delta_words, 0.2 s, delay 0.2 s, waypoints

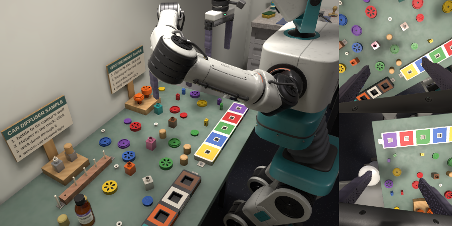R 181 451 1074, 0 100 0, -71 0 -70, 115. L -10 484 830, 0 100 -1, 84 0 55, 128. Base. Camera 1538, -3 58 82, 100 5 0

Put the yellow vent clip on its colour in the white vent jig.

R left 23 down 32 away 22 cw 9 close 29 L right 16 down 21 away 13 tipaway 1 cw 1 close 40 B500500500
